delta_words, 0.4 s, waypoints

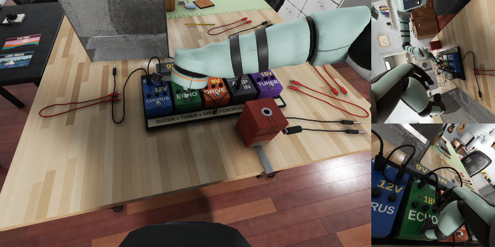R 11 399 377, -9 100 2, 26 0 96, 14, tips 14 21 91, 14 58 92, 5 37 61. L -428 173 296, 21 64 74, -96 0 27, 13, tips 14 -21 90, 14 -58 92, 6 -36 62. Base. Head -1 44. Camera 472, 1 84 54, 100 -1 0

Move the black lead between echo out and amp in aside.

R up 9 open 1t500500500i500500500m500499501 L right 0 close 1t500500500i500500500m500499499 B500500500
